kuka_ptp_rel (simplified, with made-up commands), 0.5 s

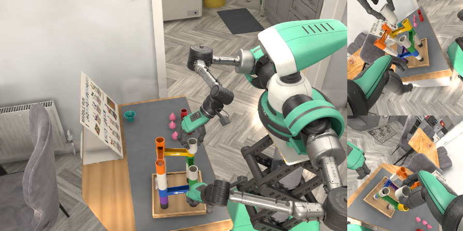R joints 109 9 -82 102 65 -99 89, 448 100 1056, 0 -1 -100, 100 0 0, 26, tips 15 25 124, 24 65 126, 5 66 125, -10 42 56, -22 41 51. L joints 77 81 -69 108 114 -65 -49, 455 284 935, 1 0 -100, -34 94 0, 46, tips 15 -16 124, 24 -77 125, 7 -77 125, -10 -40 66, -22 -39 60. Torso joints 225. Base. Camera 647 967 1942, -12 -76 -64, -98 19 -4

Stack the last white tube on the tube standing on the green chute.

R: PTP_REL {A1 -1.22, A2 -4.35, A3 -2.74, A4 -3.89, A5 -1.89, A6 2.17, A7 1.40}
R: GRIP(11.0)
R: SET_thumb({thumb_x 1.6, thumb_y 0.3, thumb_z 0.5})
L: PTP_REL {A1 -0.12, A2 -0.03, A3 -0.08, A4 -0.10, A5 0.01, A6 0.10, A7 -0.14}
L: GRIP(46.5)
SET_torso({t1 0.8})
